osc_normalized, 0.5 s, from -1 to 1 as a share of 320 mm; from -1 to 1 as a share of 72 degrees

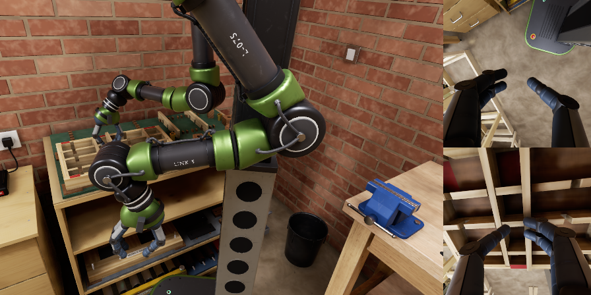R 406 -286 946, 6 3 -100, -82 -57 -7, 21, tips 0 -20 145, 12 18 145, -12 18 146. L 132 229 970, 21 3 -98, -97 -15 -21, 32, tips 0 25 145, 12 -24 146, -12 -24 146. Base. Camera -56 673 1513, 1 -87 -49, -100 -6 7

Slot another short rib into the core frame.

[-0.004, 0.000, -0.039, 0.000, 0.000, 0.000, 0.64, 0.000, 0.000, 0.000, 0.000, 0.000, 0.003, 0.000, 0.003, 0.003, -0.003, 0.001, 0.000, -0.001, -0.002, 0.000, 0.49, 0.000, 0.000, 0.000, 0.000, 0.000, 0.000, 0.000, 0.000, 0.000, 0.000, 0.000, 0.000]
